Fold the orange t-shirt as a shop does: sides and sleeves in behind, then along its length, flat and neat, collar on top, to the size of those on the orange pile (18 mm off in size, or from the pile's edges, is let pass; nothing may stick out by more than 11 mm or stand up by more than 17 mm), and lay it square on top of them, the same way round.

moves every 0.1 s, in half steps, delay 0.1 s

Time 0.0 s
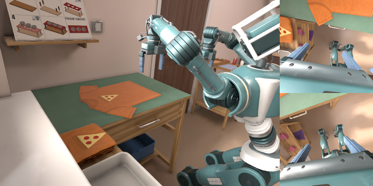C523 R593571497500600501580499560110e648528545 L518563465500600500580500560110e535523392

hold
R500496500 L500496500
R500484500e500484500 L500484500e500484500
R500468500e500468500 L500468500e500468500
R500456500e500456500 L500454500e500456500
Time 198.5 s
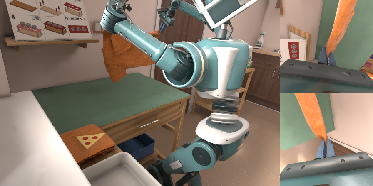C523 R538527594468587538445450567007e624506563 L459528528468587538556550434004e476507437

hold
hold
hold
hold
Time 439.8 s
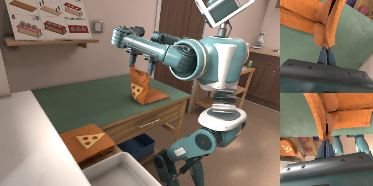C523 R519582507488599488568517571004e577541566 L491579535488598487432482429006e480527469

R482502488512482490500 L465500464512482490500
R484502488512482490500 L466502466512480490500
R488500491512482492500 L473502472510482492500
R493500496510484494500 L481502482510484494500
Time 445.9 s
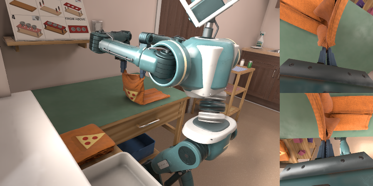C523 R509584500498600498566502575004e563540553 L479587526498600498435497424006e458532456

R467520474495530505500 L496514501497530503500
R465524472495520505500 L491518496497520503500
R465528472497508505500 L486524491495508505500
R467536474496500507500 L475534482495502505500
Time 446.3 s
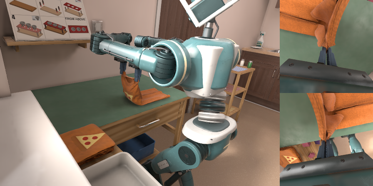C523 R501589495495600496578507563004e558543548 L478590526495600496422494437006e458533457

R469542475494500507500 L469542475494500507500e491508484
R472540478495500505500 L467542472497500505500
R478534481497500505500 L471536475497500505500
R484528486497500505500 L474530480
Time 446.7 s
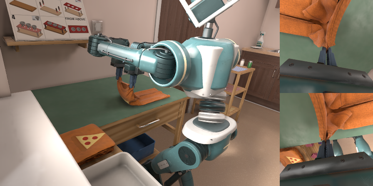C523 R495597490491599493577512562004e555548544 L471598521491599493423488438006e457535454

R488522491 L483522486498500502500
R493512494 L491512492
hold
hold
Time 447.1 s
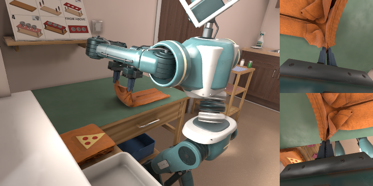C523 R493601488489599491577514562004e554551543 L468602518490599491423487438006e455537451

hold
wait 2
R495506497 L495506497500500502500
R490514492498500502500 L488514491
R483522486 L481522486498500502500
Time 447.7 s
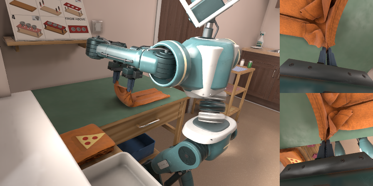C523 R492602487489599491577514562004e554551542 L468603518489599491423486438006e455537451

R477528483497500503500 L476528480497500503500
R472534478497502505500 L470534477497500505500
R469540475497502505500e489516477 L469540475497500505500
R469542475497500505500 L469542475497500505500
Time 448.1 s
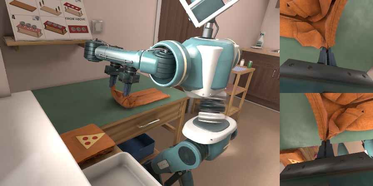C523 R487608483486598489577517562004e551555539 L462610513486598489423482438006e454540448

R470540477495500505500 L470540477497500505500
R476538480495500505500 L474538480497500505500
R478536481 L476538480497500503500
R478536481499500504500 L477536483497500503500
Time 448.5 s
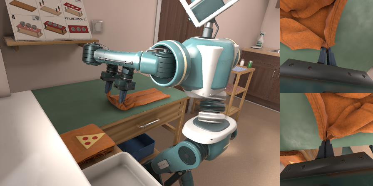C523 R481617479483598486576521561004e549559533 L456618509483598487424478438006e453543445

R479534483 L479534485
R484528488498500502500 L484528488498500502500
R488522489498500502500 L488522489
R491518492 L491516492500500502500
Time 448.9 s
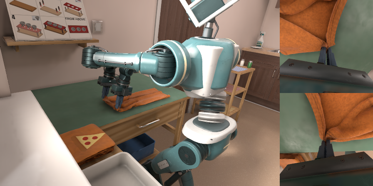C523 R477623476482597485576523561004e547563528 L452625506482597485425476439006e452547444

R495512495500500502500 L495512495e500500500
R498506500 L498506500e501498504
Le501498504
hold
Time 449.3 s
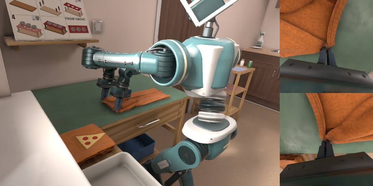C523 R476626475481597485575524561004e547564526 L452627505481597485425476439006e452547444

hold
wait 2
R498500500500500500520 L500500500500500500518
hold
hold
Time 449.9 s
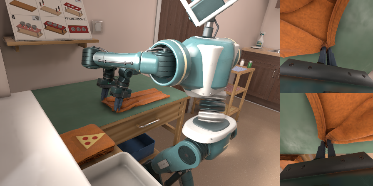C523 R476626475481597485575524561013e547564526 L452627505481597485425476439012e452547444

hold
hold
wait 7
R500498498500500500516 L498498498500500500516
R498498498
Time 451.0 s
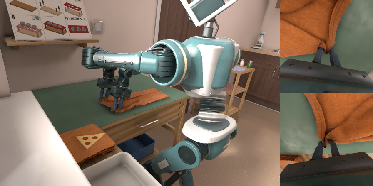C523 R476626475481597485575524561024e547564526 L452627505481597485425476439024e452547444

R497494495 L497494497
R497490497498502500500 L497490497
R498486498 L497484497
R498482500 L500480500
